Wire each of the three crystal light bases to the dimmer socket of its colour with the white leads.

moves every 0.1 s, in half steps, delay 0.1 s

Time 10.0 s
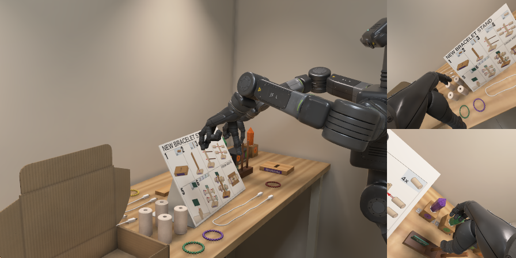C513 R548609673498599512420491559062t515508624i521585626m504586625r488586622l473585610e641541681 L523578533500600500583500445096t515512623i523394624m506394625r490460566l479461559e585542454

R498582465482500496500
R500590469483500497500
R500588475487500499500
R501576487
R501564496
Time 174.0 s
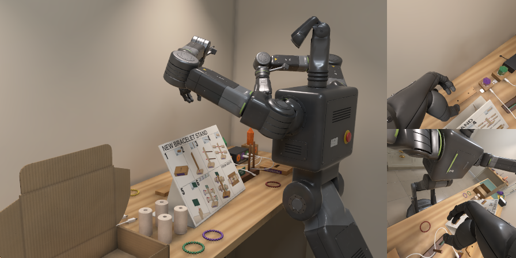C513 R573570661510599505489506401031t515524625i524570625m506570625r490540566l478539560e637524685 L494556640526596496576477440031t515476624i523430625m506430625r490460566l478461559e484521544

B515570573
B515572576
B515572576
B515571574
L507496499 B515570573
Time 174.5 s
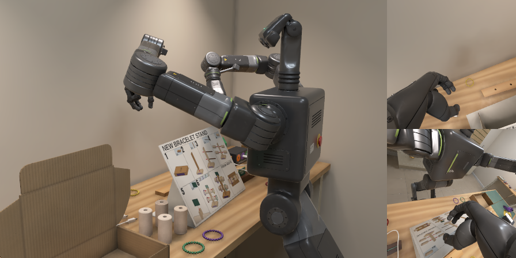C513 R520570626508599508516507401031t515524625i524570625m506570625r490540566l478539560e576524667 L450556585527596504590477462031t515476624i523430625m506430625r490460566l478461559e466521490

B514566569
B513562565
B513559561
B512552554
B511545548
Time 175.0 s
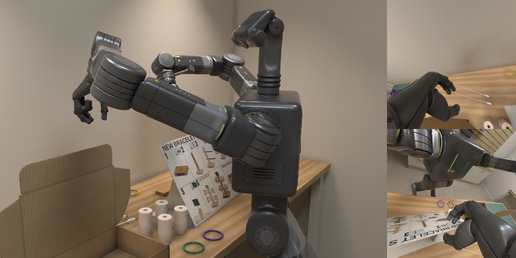C513 R483570585506599510538507408031t515524625i524570625m506570625r490540566l478539560e530524639 L425556528525596510596477484031t515476624i523430625m506430625r490460566l478461559e462521442

R504500504500500500500 B509538541
B508530532
B506522523
B504514515
hold
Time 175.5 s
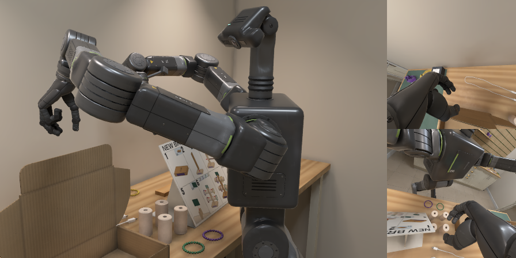C513 R468570560505599511549507413031t515524625i524570625m506570625r490540566l478539560e510524622 L417556497523596513597477496031t515476624i523430625m506430625r490460566l478461559e464521420

hold
hold
R501498501
hold
hold
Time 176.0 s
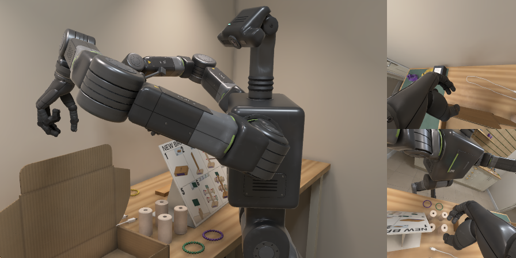C513 R468570561505599510550507413031t515524625i524570625m506570625r490540566l478539560e509524622 L417556497523596513597477497031t515476624i523430625m506430625r490460566l478461559e464521420

hold
hold
hold
R500504500
R487530499499500501500
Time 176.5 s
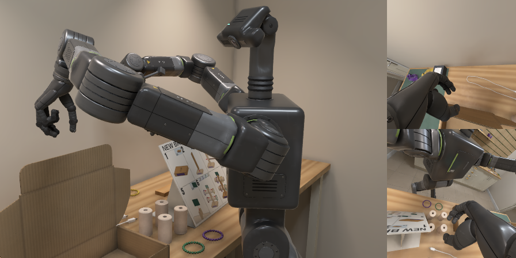C513 R468570560505599510550507414031t515524625i524570625m506570625r490540566l478539560e509524622 L417556497523596513597477497031t515476624i523430625m506430625r490460566l478461559e464521419

R472564497496500501500
R458596497493500501500
R450616499490500504500
R448624499489500506500e462546493
R448626499489502506500 L503498497
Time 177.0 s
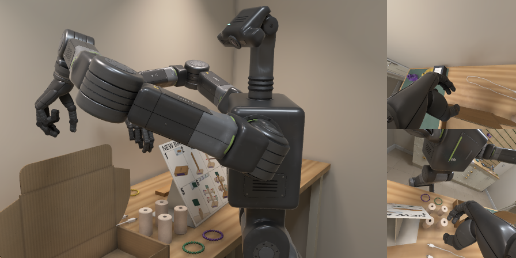C513 R458591560503600505550503413031t515524625i524570625m506570625r490540566l478539560e501533621 L417556497523596513597477497031t515476624i523430625m506430625r490460566l478461559e464521420

R448624499489502506500
R449622500489500506500
R456604499492500506500
R465582499
R480544497497500503500
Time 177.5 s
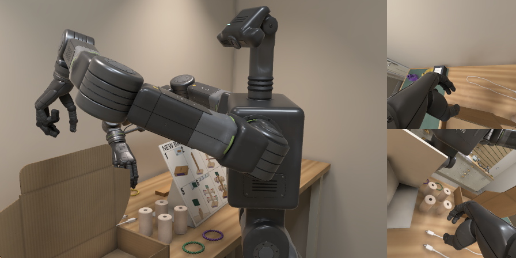C513 R446621560500600496549497413031t515524625i524570625m506570625r490540566l478539560e491547617 L417556497523596513597477497031t515476624i523430625m506430625r490460566l478461559e464521419

R494514497
hold
hold
hold
R493518507503498500500t500505500i499495500m500496500
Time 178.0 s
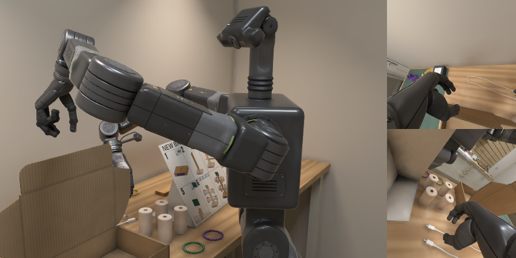C513 R444625560499600495549496413031t515524625i524570625m506570625r490540566l478539560e490548616 L417556497523596513597477497031t515476624i523430625m506430625r490460566l478461559e464521419

R485542516506498500500t500506499i499497500m500499500r500500499
R480566523507496499500t500503500m500499500r500500499
R482576521507496499500t500502500i500499500m500499500r500500499e469534472
R487572516506498500500t501506498i500496499m500497499r500500499l501500499
R493560507t500501500i500499500m501500500r500500501l501500500
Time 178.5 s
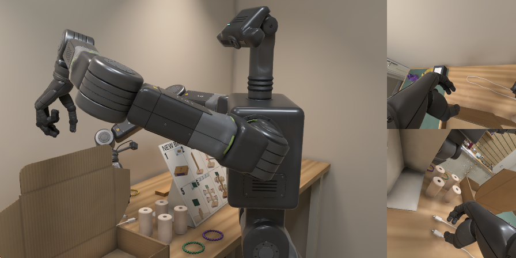C513 R440639564501600500551499414023t515529624i523566625m506567625r490540565l478539560e484555611 L417556497523596513597477497031t515476624i523430625m506430625r490460566l478461559e464521419

R499546501t500499500m500499500r500500501
R501534499m500499501
R501518499
R501506499t500499500
hold
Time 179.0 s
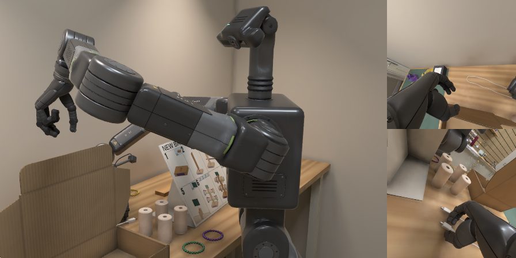C513 R439648565500600500551500414021t515529624i523565625m506565625r490540566l479539560e483560609 L417556497523596513597477497031t515476624i523430625m506430625r490460566l478461559e464521419

hold
R501500499501500499500t500504500i500495500m500495500
hold
Ri500495500m500495500
Rt500503500i500494500m500495500
Rt500503500i500494500m500495500
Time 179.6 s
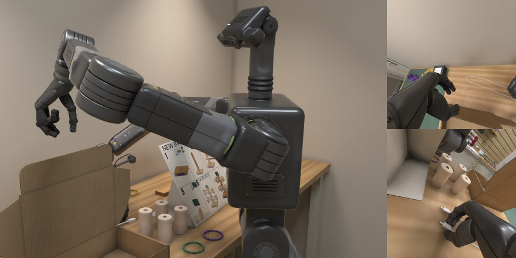C513 R439648565501600501552500414013t515532624i524562626m506560625r490540566l479539560e482560609 L417556496523596513597477497031t515476624i523430625m506430625r490460566l478461559e464521419

Rt500503500i500493499m500495500
Rt500499500i500492499m500499499
Rt500503499i499497499m500498499
Rt501509497i499496498m500496498r500500498l500500498
Rt501515495i498495497m500494497r500500497
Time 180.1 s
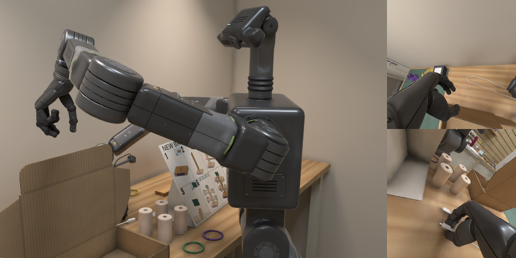C513 R439648565501600501552500414008t515533624i524556626m506556625r490540566l479539560e483560609 L417556496523596513597477497031t515476624i523430625m506430625r490460566l478461559e464521419

Rt502515495i499493497m499494497r500500497l500500497
Rr500500497
Rr500500497l501501498
Ri498493498r500500497l501501498
Rt501513496r500500497l501501498
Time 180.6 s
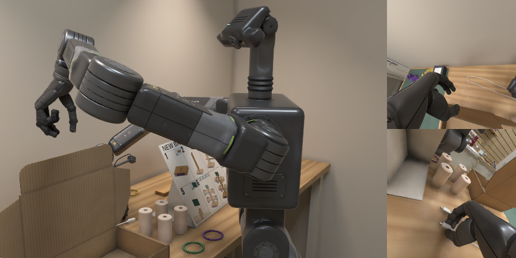C513 R439648565501600501551500414006t515535624i524556625m506555625r490540561l479540556e483560609 L417556497523596513597477497031t515476624i523430625m506430625r490460566l478461559e464521419

R504496501501498501500l500500498
R510484513501490501500r500501497l500500498
R514470525500478500500
R517466540500462500500l500501498
R517474545500450500500
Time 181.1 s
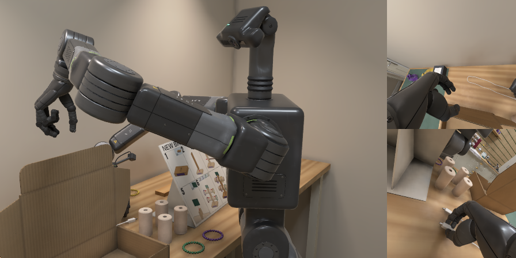C513 R440645569500600501560500420006t515535624i524557626m506556625r490541557l479541553e484558610 L417556497523596513597477497031t515476624i523430625m506430625r490460566l478461559e464521419

R514492551501446499500r499501499
R507506549501448499500
R497520542501460499500
R493526533500476500500r500502499
R493520518500488500500
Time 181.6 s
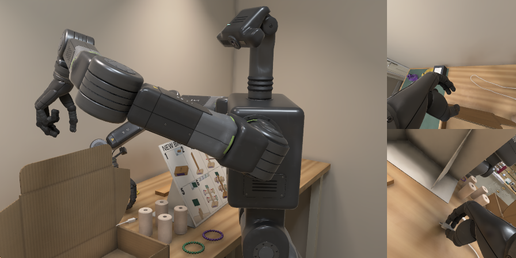C513 R442646581500600501587500450006t515535624i524557626m506555625r490542556l478542551e481560607 L417556497523596513597477497031t515476624i523430625m506430625r490460566l478461559e464521419

hold
hold
hold
hold
hold
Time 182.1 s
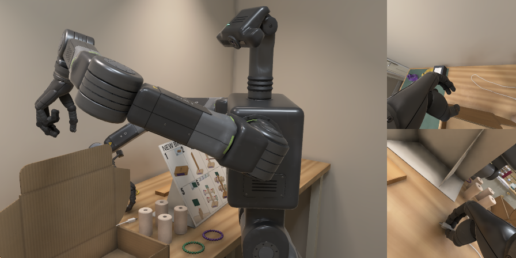C513 R441648582500600501589500453006t515535624i524557626m506555625r490543556l478542551e480561606 L417556497523596513597477497031t515476624i523430625m506430625r490460566l478461559e464521419

R500498497
hold
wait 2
Rt501506499i499496499m500497499
Rt500501500i500499500m500499500
Rt500499500i500501500m500501500
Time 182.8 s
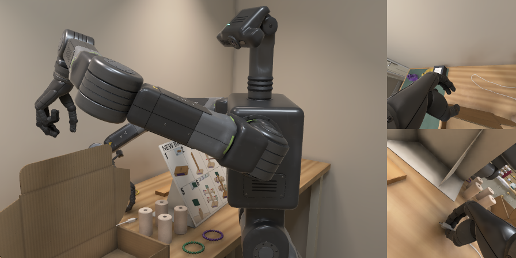C513 R441648582500600501588500453007t515534624i524557626m506556625r490543556l478542551e480561606 L417556497523596513597477497031t515476624i523430625m506430625r490460566l478461559e464521419

Rt500499500i500502500m500502500
Rt500498500i500503500m500503500
Rt500498500i500503500m500503500
Rt500494500i500507500m500507500r500498504l500499502
Rt500496500r500499503l501497503
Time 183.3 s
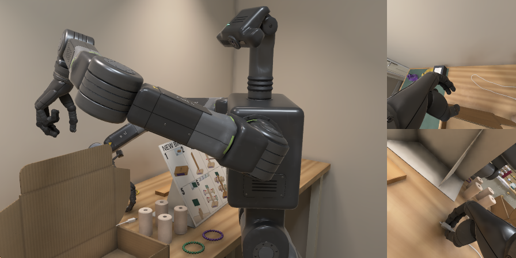C513 R441648582500600501588500453013t515531624i524561626m506559625r490543556l478542551e480561606 L417556497523596513597477497031t515476624i523430625m506430625r490460566l478461559e464521419

Ri500504499m501505500r500498507l500498505
hold
Rr500500504l500500502
Rr500500502l501500502
Rr500500502
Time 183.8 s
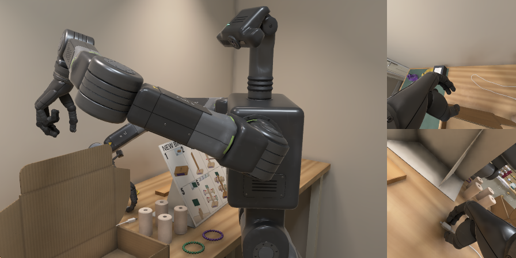C513 R441648582500600501588500453023t515528624i524566625m507566625r490541564l479539557e480561606 L417556497523596513597477497031t515476624i523430625m506430625r490460566l478461559e464521419

hold
Rr500500502l500500502
R501494499t500497500i500503500m500504500
R501476499t500496500i500504500
R503456494501502501500
R508440477501512501500e509460514
R515438456500526500500
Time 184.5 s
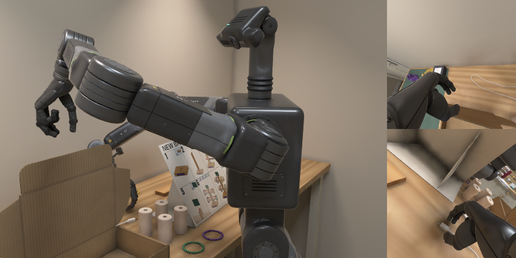C513 R441643582500600501588501452030t514524624i524569625m507569625r490541566l478539560e482556608 L417556497523596513597477497031t515476624i523430625m506430625r490460566l478461559e464521419

R524452425500542500500
R528468404500552500500
R528482404500548500500
R522488421499536499500
R514494455499520499500
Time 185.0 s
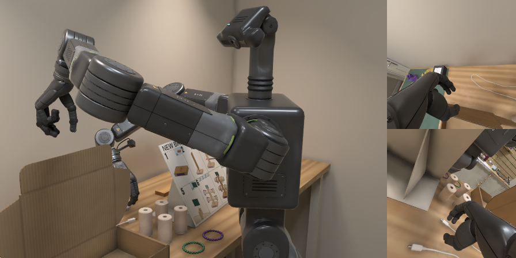C513 R446634562500600502565501424031t514524624i524570625m507569625r490541566l478539560e486550612 L417556497523596513597477497031t515476624i523430625m506430625r490460566l478461559e464521419

R506498483
hold
hold
R501498499
R504510499t501504500i500496500m500496500
